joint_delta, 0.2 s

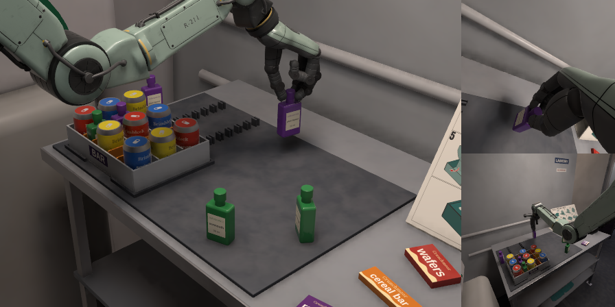R joints 25 32 75 -13 -72 21, 708 -327 1014, 1 -1 -100, 69 -72 1, 12, tips 20 40 148, 31 70 150, 8 71 150, -13 49 70. Torso joints 790. Camera -464 -716 1556, 80 36 -49, 40 -91 -1

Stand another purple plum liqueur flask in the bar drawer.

R480446621502430488488t501512497i499494498m500495498r500500499
